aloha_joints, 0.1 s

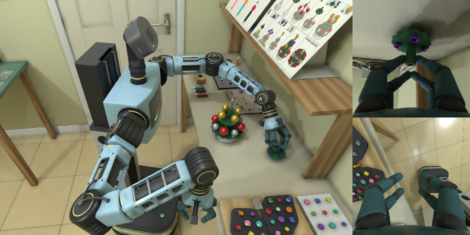R joints 139 96 -112 118 -81 116 26, 337 -421 937, 0 0 -100, -100 1 0, 32, tips 19 -24 131, 19 24 131, -19 23 131, -19 -24 131. L joints 94 19 -103 63 -64 37 66, 666 -20 847, 39 -61 -69, 84 54 0, 15, tips 19 15 130, 19 -16 131, -19 -6 127, -19 5 128. Torso joints 544. Base. Camera 340 -765 1601, -13 74 -65, 99 17 0
[1.635, 0.333, -1.797, 1.098, -1.120, 0.648, 1.155, 0.13, 0.019, 0.015, 0.130, 0.019, -0.016, 0.131, -0.019, -0.006, 0.127, -0.019, 0.005, 0.128, 2.432, 1.674, -1.963, 2.066, -1.414, 2.019, 0.459, 0.29, 0.019, -0.024, 0.131, 0.019, 0.024, 0.131, -0.019, 0.023, 0.131, -0.019, -0.024, 0.131, 0.544, 0.000, 0.000, 0.000]

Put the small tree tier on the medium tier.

[1.782, 0.470, -1.838, 1.352, -1.178, 0.603, 1.351, 0.00, 0.019, -0.013, 0.115, 0.019, 0.025, 0.103, -0.019, 0.024, 0.106, -0.019, -0.024, 0.105, 2.433, 1.675, -1.962, 2.068, -1.414, 2.020, 0.460, 0.28, 0.018, -0.023, 0.131, 0.019, 0.024, 0.131, -0.019, 0.023, 0.131, -0.019, -0.023, 0.131, 0.544, 0.000, 0.000, 0.000]
